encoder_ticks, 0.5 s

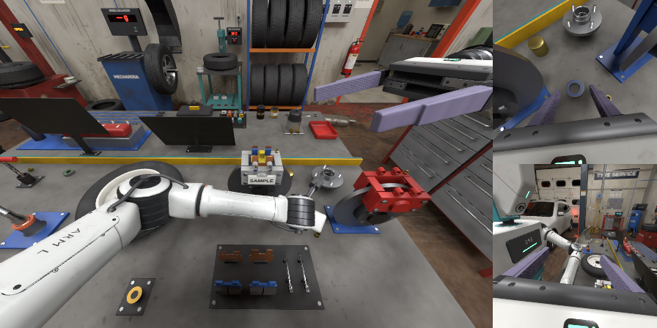R joints 53 47 -14 98 -42 89 -35, 392 -148 1267, -18 97 -17, 98 16 -13, 128. L joints 69 -6 -98 84 -142 69 70, 459 -183 843, 47 -28 -84, -51 -86 -1, 74. Torso joints 392. Base. Head 0 43. Camera 153 0 1367, 73 0 -68, 0 -100 0
2650,2584,1886,3167,1566,3056,1650,128,2832,1975,933,3003,433,2835,2845,74,392,0,0,2048,2047,2536

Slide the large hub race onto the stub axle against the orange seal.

2650,2584,1887,3167,1567,3056,1650,128,2805,1952,918,2927,412,2780,2829,74,392,0,0,2048,2047,2536
